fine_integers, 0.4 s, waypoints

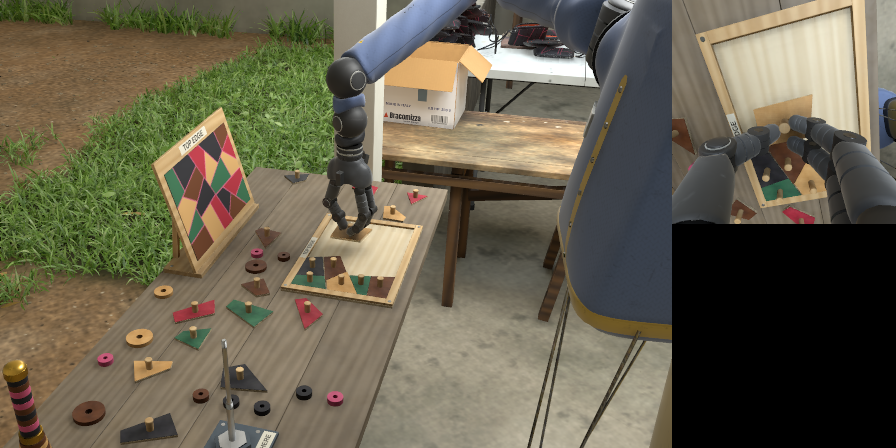R 597 -474 82, 1 -1 -100, -92 39 -1, 9, tips 0 -16 176, 15 15 178, -15 15 178. Base. Camera 358 1130 966, 15 -87 -48, -99 -17 0
59708,-47404,8168,17322,-26182,201,885,0,-1630,17618,1517,1521,17815,-1517,1488,17772,0,0,0

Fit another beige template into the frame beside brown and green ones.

52711,-40183,7689,19601,-24514,36,786,0,-1503,17565,1517,1327,17833,-1517,1548,17777,-5,2,-4
